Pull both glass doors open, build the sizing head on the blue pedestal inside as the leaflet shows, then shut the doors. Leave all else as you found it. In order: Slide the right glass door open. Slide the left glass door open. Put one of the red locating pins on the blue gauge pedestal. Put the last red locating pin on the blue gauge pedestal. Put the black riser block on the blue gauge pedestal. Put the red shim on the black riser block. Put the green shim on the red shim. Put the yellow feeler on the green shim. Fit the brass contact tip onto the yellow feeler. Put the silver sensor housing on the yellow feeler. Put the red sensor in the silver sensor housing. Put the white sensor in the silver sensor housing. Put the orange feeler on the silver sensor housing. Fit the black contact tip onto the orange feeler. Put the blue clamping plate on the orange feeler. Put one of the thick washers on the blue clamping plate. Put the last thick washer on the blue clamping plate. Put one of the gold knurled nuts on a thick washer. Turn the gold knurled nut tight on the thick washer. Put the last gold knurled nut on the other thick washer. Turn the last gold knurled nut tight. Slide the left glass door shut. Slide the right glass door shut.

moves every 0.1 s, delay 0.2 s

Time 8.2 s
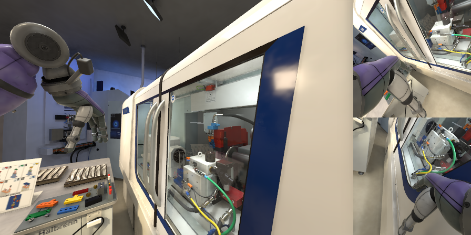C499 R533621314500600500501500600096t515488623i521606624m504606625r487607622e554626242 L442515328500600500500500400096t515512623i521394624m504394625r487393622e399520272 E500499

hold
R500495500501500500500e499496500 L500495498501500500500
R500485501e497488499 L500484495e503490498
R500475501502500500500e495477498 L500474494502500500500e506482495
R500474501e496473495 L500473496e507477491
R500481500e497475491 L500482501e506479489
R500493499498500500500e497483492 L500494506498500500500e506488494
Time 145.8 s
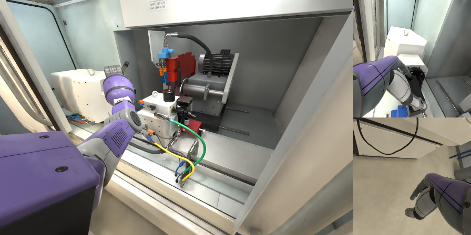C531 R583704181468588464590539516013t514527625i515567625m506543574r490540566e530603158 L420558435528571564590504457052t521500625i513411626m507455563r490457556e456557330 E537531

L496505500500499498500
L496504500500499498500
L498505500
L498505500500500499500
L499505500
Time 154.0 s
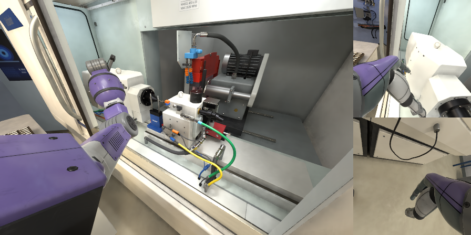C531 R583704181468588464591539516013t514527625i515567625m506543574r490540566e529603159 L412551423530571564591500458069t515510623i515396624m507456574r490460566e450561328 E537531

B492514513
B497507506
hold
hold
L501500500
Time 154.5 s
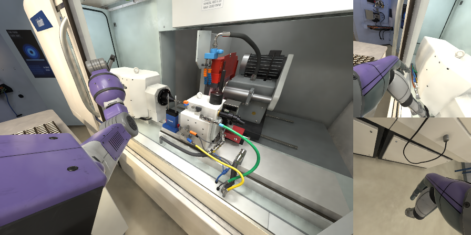C531 R583704181468588464591539516013t514527625i515567625m506543574r490540566e531603158 L412551423530570564591500458069t515510623i515396624m507456574r490460566e453560329 E537531

hold
hold
hold
hold
L491501487498496500500t500499500i500501500
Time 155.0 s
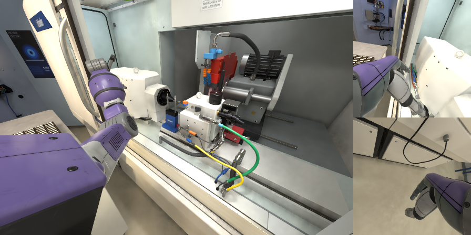C531 R583704181468588464590539516013t514527625i515567625m506543574r490540566e530603158 L412551423530571564591500458069t515510623i515396624m507456574r490460566e452561329 E537531

L480503473496491499500
L471505461494487499500
L468507455493485498500
L466508452492483498500
L466510452491482498500
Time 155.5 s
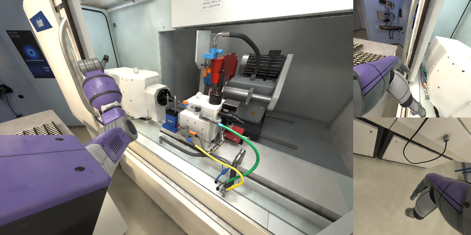C531 R583704181468588464590539516013t514527625i515567625m506543574r490540566e530603158 L401553409521574563596496473065t515509623i515401626m507456574r490460566e451565327 E537531

L466511454490482499500
L466512454490482498500
L467513455491481498500
L467515456491481498500
L470518459490481498500
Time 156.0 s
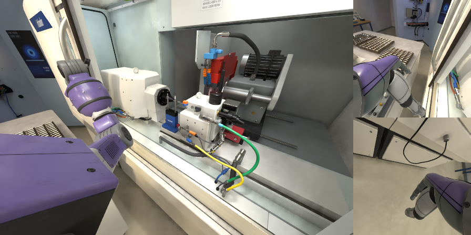C531 R583704181468588464590539516013t514527625i515567625m506543574r490540566e530603158 L384559386505583556599491505065t515509623i515402626m507456574r490460566e446570324 E537531

L472519462490481498500
L474520466491481499500
L474522467491481499500e487508491
L474527465491482499500
L473530464492484498500
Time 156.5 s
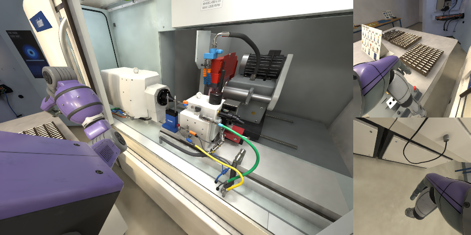C531 R583704181468588464590539516013t514527625i515567625m506543574r490540566e530603158 L369569366491591541592491539065t515509623i515402626m507456574r490460566e441574320 E537531

L472534463492485498500
L472535463493486499500
L472538463493487499500
L473538464494488499500
L473539464494488499500
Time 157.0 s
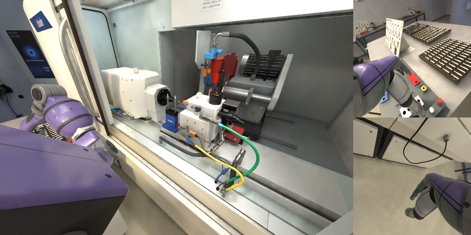C531 R583704181468588464590539516013t514527625i515567625m506543574r490540566e530604158 L355587346485595526578495562065t515509623i515402626m507456574r490460566e436580314 E537531

L473539465495489500500
L475537468495490500500
L478534470495491500500
L481529475496492500500
L486522481497493500500
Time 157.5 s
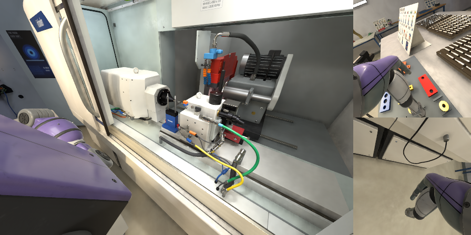C531 R583704181468588464590539516013t514527625i515567625m506543574r490540566e530604158 L341606329482597515565500576065t515509623i515402626m507456574r490460566e430584308 E537531

L492512490498495500500
L498504497499498500500
L500500500
hold
L499501501
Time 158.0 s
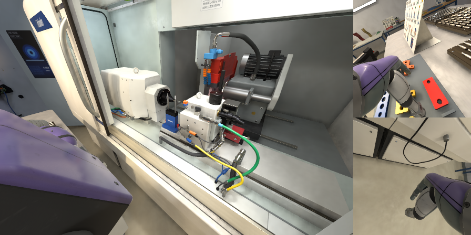C531 R583704181468588464590539516013t514527625i515567625m506543574r490540566e530604158 L337612323482598510560503580065t515509623i515402626m507456574r490460566e427585306 E537531

L492509506
L485518512
L482523515
L483523515
L487520511501501500500
L493517506
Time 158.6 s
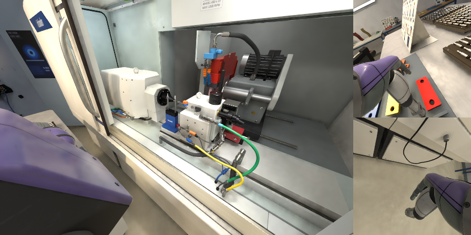C531 R583704181468588464590539516013t514527625i515567625m506543574r490540566e530604158 L332620328482598510560503580065t515509623i515401626m507456574r490460566e420579305 E537531

L497515502
L498513500
L498509498
L499508498
hold
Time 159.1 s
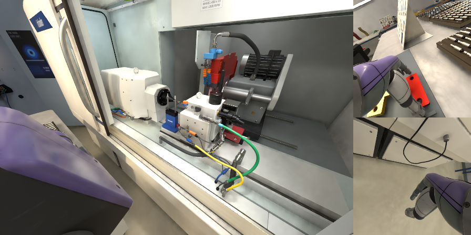C531 R583704181468588464590539516013t514527625i515567625m506543574r490540566e530604158 L328627330482598511560502580067t514511623i515401626m507456574r490460566e416576304 E537531

Lt501495502
hold
Lt501494502
Lt501490503i500499500
Lt501490502i500501500
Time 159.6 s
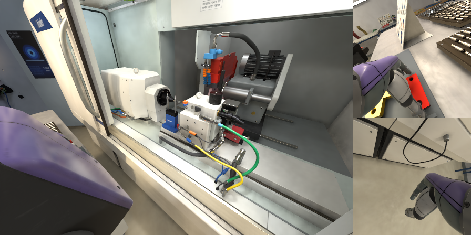C531 R583704181468588464590539516013t514527625i515567625m506543574r490540566e530604159 L328627330483598512561501579069t515513623i515401626m507456574r490460566e416576304 E537531

hold
L501506500t501489501i500502499
Lt501490501i500503499
Lt501489502i500503500
Lt500495501i500501500
Lt499494501i500507501m500500499
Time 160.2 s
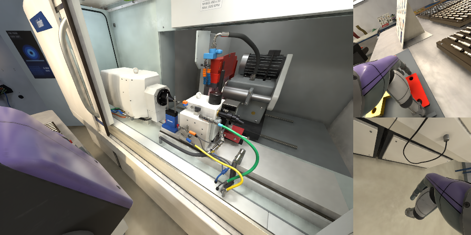C531 R583704181468588464590539516013t514527625i515567625m506543574r490540566e530604158 L328628330483598512561501579060t516506624i515404625m507456574r490460566e416577304 E537531

Lt500488502i500512501m500500497r500500498
Lt500486502i500512501r500500497
Lt500483502i500513501m500500497
Lt500481502i501514501m500500497r500500497
Lt500480502i501515501m500500497r500500497
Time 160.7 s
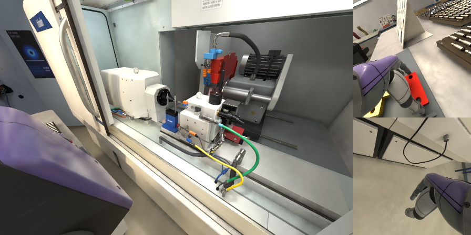C531 R583704181468588464590539516013t514527625i515567625m506543574r490540566e530604158 L328628330482598512561501580060t515507624i515406625m507456571r490460563e416577304 E537531

Lm500500497
Lm500500497r500499497
L500500500t500481502m500500497
L500489500
L500475500m500500497r500499498
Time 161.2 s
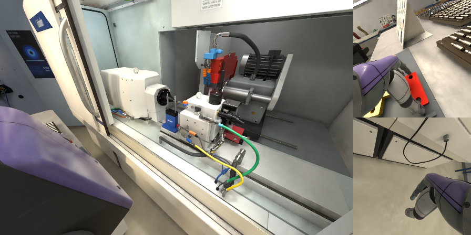C531 R583704181468588464590539516013t514527625i515567625m506543574r490540566e530604158 L328628330483598512561501580060t515506624i515406625m507456566r490459559e416577304 E537531

L502458502
L505449505
L513447514499505500500t501481502i501516501m500499499r500499499
L522454524499511500500
L528459531500514500500
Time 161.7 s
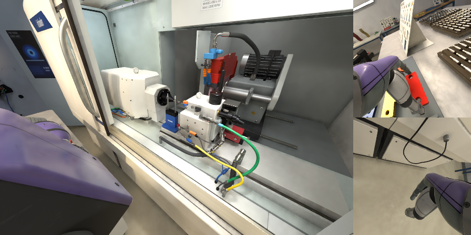C531 R583704181468588464590539516013t514527625i515567625m506543574r490540566e530604158 L330608332482598511562502578059t515505624i515406625m507456563r490458557e419575308 E537531

L530461533500514500500
L531462535500514500500t501481502i500518501
L531464535500514500500
L531466536500514500500
L533467537500515500500t501480502i500519501
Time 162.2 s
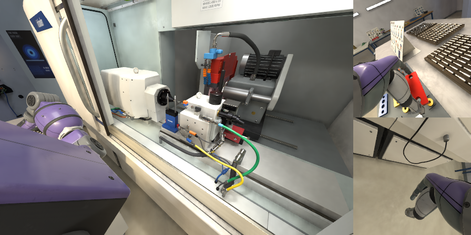C531 R583704181468588464590539516013t514527625i515567625m506543574r490540566e530604158 L346588349485598515579503561059t515505624i515406625m507455563r490457556e428573315 E537531

L534471537500516500500t501479502i501520501
L534472538500517499500
L534475540500518499500e509488510
L534478540500519500500
L536482541500520500500
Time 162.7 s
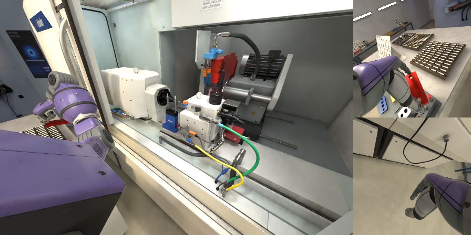C531 R583704181468588464590539516013t514527625i515567625m506543574r490540566e530604158 L363573369489598518593504536059t515505624i515405625m507455563r490457556e434567321 E537531

L537483542501521499500
L537486542501520499500
L538488543501519500500
L538490544501518500500
L539491544501517499500
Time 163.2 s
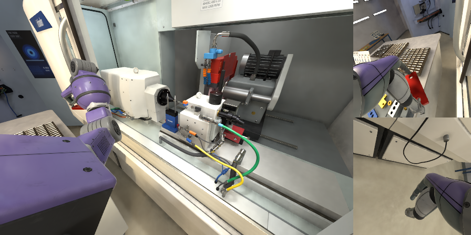C531 R583704181468588464590539516013t514527625i515567625m506543574r490540566e530603158 L382565390496598520600504502059t515505624i515405625m507455563r490457556e440560326 E537531

L536493541500515499500
L533495538500514500500
L528496532501512500500
L521497524501509500500
L512499514501506500500
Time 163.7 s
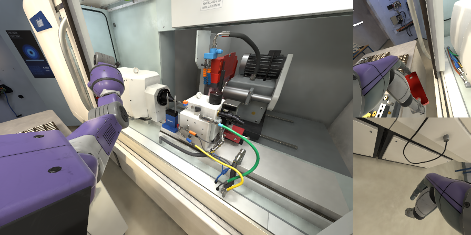C531 R583704181468588464590539516013t514527625i515567625m506543574r490540566e530603158 L400561410501598520597503476059t515505624i515405625m507455563r490457556e447549331 E537531

hold
hold
hold
L500500500 B500500499
B503498491
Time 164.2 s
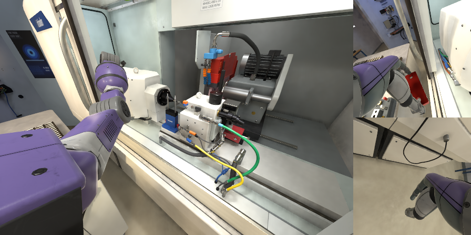C531 R583704181468588464590539516013t514527625i515567625m506543574r490540566e530603158 L403561414502598520596504471059t515505624i515405625m507455563r490457556e448546331 E537531

B507495475
B511491458
L503500501500500500500 B515489443
B518487433
B518486429
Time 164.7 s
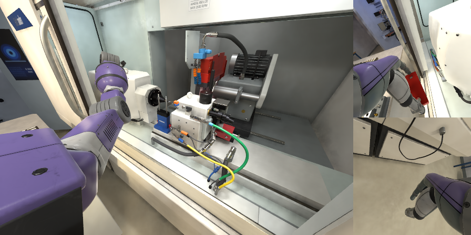C531 R583704181468588464591539516013t514527625i515567625m506543574r490540566e530603158 L403561414503598521596503471059t515505624i515405625m507455563r490457556e448546331 E537531

B517486431
B515488440
B513490451
B509493468
L499500500 B504497486
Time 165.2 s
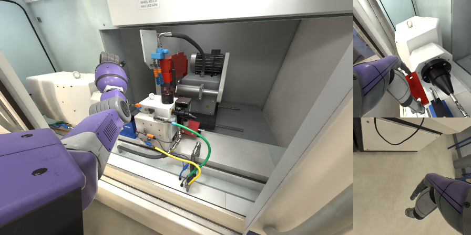C531 R583704181468588464590539516013t514527625i515567625m506543574r490540566e530603158 L403561414503598520596504471059t515505624i515405625m507455563r490457556e448546331 E537531

hold
hold
hold
hold
hold
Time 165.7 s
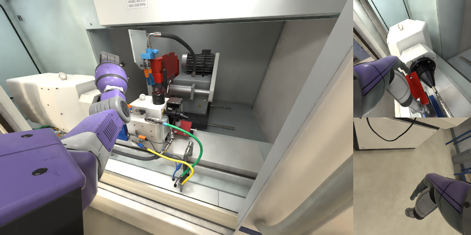C531 R583704181468588464591539516013t514527625i515567625m506543574r490540566e531603158 L403561414503598521596503471059t515505624i515405625m507455563r490457556e448546332 E537531

hold
hold
hold
L500502500
L499504499
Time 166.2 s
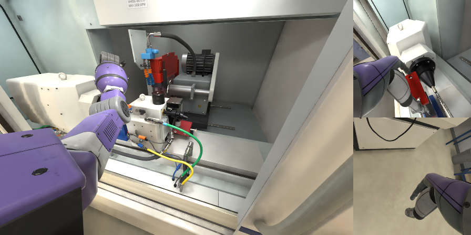C531 R583704181468588464590539516013t514527625i515567625m506543574r490540566e530603158 L403561414503598521596503471059t515505624i515405625m507455563r490457556e448546331 E537531

L499505499500500499500
L499505499
L499506499
L498506500500500499500
L499505500
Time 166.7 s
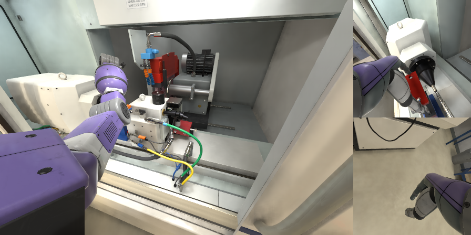C531 R583704181468588464590539516013t514527625i515567625m506543574r490540566e530603158 L403563413504598521596503471059t515505624i515405625m507455563r490457556e448549331 E537531

L498504499
L499505499
L499505500
L500506500
L500506500
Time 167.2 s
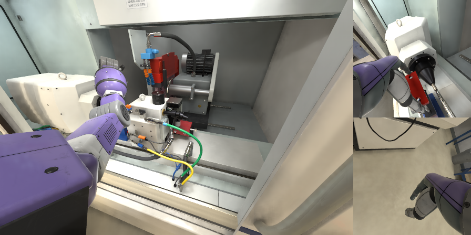C531 R583704181468588464590539516013t514527625i515567625m506543574r490540566e530603158 L402566413505598521596502471059t515505624i515405625m507455563r490457556e447550331 E537531

L500505500
L500505500
hold
hold
hold
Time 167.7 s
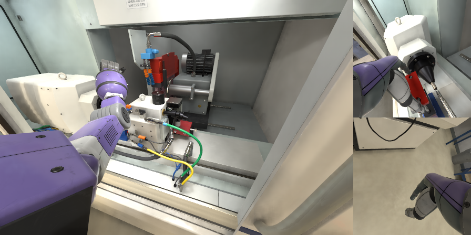C531 R583704181468588464590539516013t514527625i515567625m506543574r490540566e530603158 L402569413504598521596502471059t515505624i515405625m507455563r490457556e447552330 E537531

L500511499500499499500
L500521499502499499500
L500519499508500497500
L500509498514501496500t501481501
L499502496517500495500
L500501496517500495500
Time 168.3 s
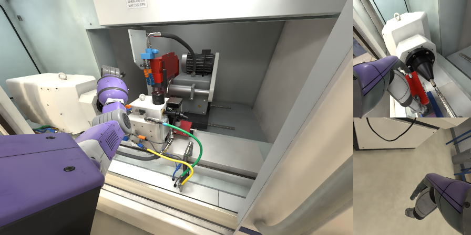C531 R583704180468588464590539516013t514527625i515567625m506543574r490540566e530603158 L402575413507596528596501471059t515504624i515405625m507455563r490457556e448562327 E537531

L500501497517500494500
L499501497517500495500
L499502497517500495500
L500502497515499495500
L500501498505499498500
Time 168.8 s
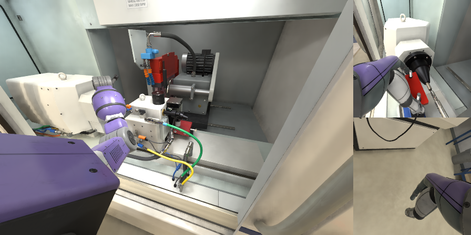C531 R583704181468588464590539516013t514527625i515567625m506543574r490540566e530603158 L402575413516582555596501471059t516504624i515405625m507455563r490457556e452576322 E537531

L500501500493500502500
L501500501488500504500
L501500501489500504500
L500501501493500502500t500483502i500520501
L500501500
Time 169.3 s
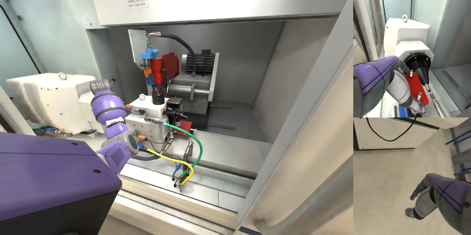C531 R583704181468588464590539516013t514527625i515567625m506543574r490540566e530603158 L402576413515582555596501472059t516504624i516405625m507455563r490457556e451574323 E537531

hold
Lt500481501i500521500
L500501499
L501512499
L501525499
L501536500t499483502i500519501
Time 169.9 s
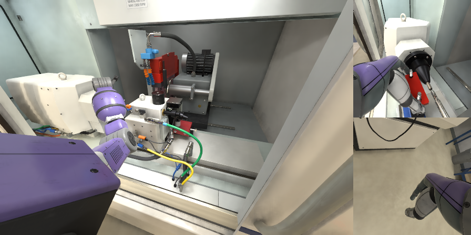C531 R583704181468588464590539516013t514527625i515567625m506543574r490540566e530603158 L402576413514585551596501471059t516505624i516406625m507455563r490457556e451574323 E537531

L500539500t499485501i500518501
L500536499t499487501i500516501
L500529499
L500521499
L500515499t499488501i500515501
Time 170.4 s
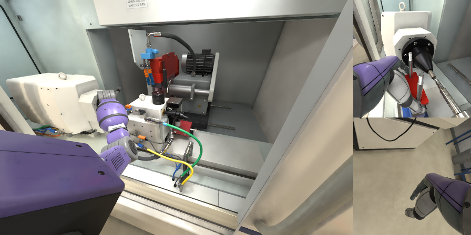C531 R583704181468588464590539516013t514527625i515567625m506543574r490540566e530603158 L402593413514585551596501471059t516505624i515405625m507455563r490457556e452581318 E537531

L500508499i500514501
Lt499489501i500513501
Li500512501
Lt499490501i500511501
Lt499493501i500508501
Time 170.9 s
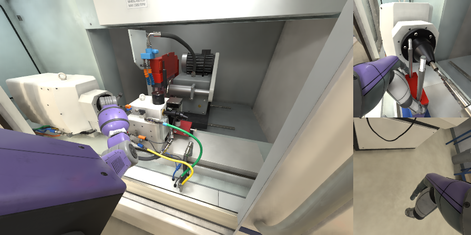C531 R583704181468588464590539516013t514527625i515567625m506543574r490540566e530603158 L402598413514585551596501471059t516505624i516405625m507455563r490457556e452582317 E537531

Lt500498500i500503500
Lt500501500i500499500
L500501499t500501500
Lt500502500i500499500
Lt500502500i500498500
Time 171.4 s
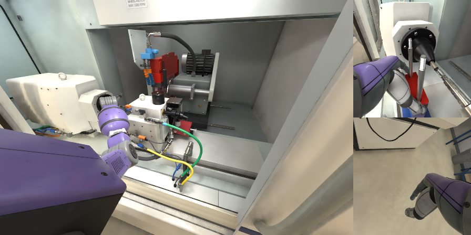C531 R583704181468588464590539516013t514527625i515567625m506543574r490540566e530603158 L402598412514585551596501472062t516506624i516403625m507455563r490457556e452583317 E537531

Lt500505500i500495500m500500502r500501501
Lt499505499i500493499m500501506r500501505
Lt499502500r500501505
Li499499500m500500506r500501505
Lm500500506r500501505
Li500501500r500501504
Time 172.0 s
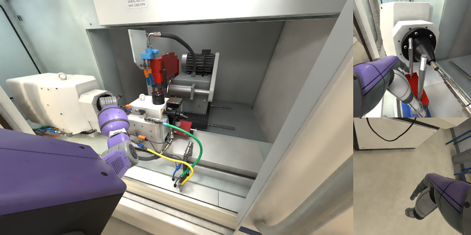C531 R583704181468588464590539516013t514527625i515567625m506543574r490540566e530603158 L402598412514585551596501472071t515512623i516396624m507456568r490458561e452583317 E537531

Lr500501503
hold
L500498499
L498487493
L496475485
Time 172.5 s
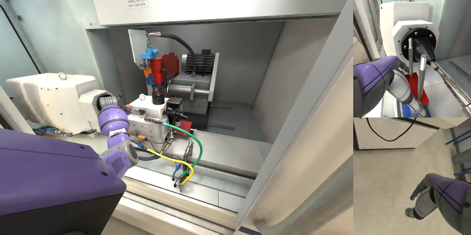C531 R583704181468588464590539516013t514527625i515567625m506543574r490540566e530603158 L402598412514585551596501472069t515511623i515397624m507456574r490460566e452583317 E537531

L494462479
L493454477
L493447480
L495446485
L497448490
